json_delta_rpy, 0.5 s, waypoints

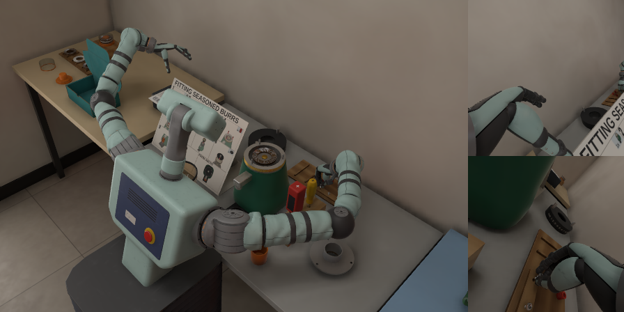R 648 -185 41, 0 0 -100, 27 96 0, 1, tips 12 33 104, 21 47 105, 5 46 105. L 538 484 313, 14 -60 -79, -89 27 -36, 81, tips 13 10 103, 18 -89 104, 3 -89 105. Base. Camera -411 -784 1193, 53 53 -66, 71 -70 1

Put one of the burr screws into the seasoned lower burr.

{"right": {"position": {"x": -64.9, "y": 77.6, "z": 147.1}, "rotation": {"roll": 0.0, "pitch": 0.1, "yaw": 0.0}, "grip": 0.00, "thumb": {"thumb_x": 0.8, "thumb_y": 5.2, "thumb_z": -2.1}, "index": {"index_x": -1.2, "index_y": -2.1, "index_z": -0.5}, "middle": {"middle_x": -0.1, "middle_y": -1.2, "middle_z": -0.2}}, "left": {"position": {"x": 0.0, "y": 0.0, "z": -0.2}}, "base": {"forward": 0.1, "left": 0.1, "turn_left": 0.0}}
